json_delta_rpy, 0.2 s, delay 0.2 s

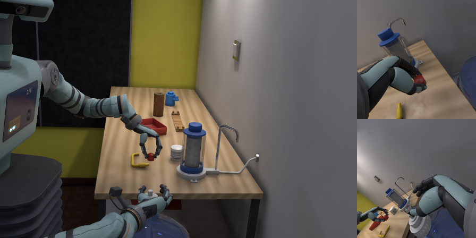R 493 -67 140, -19 98 2, 98 19 0, 36, tips 13 15 104, 18 63 106, 3 64 105. L 445 252 98, 15 -34 -93, -93 -37 -1, 17, tips 13 -24 105, 18 -53 106, 3 -53 105. Base. Camera 592 -989 640, -5 95 -31, 99 7 7

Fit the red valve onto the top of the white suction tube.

{"right": {"position": {"x": 0.2, "y": -0.4, "z": -0.1}}, "left": {"position": {"x": 4.2, "y": -44.3, "z": 7.9}, "rotation": {"roll": 0.3, "pitch": 0.0, "yaw": -5.3}, "grip": 0.02, "thumb": {"thumb_x": -1.5, "thumb_y": -0.1, "thumb_z": 0.0}}}
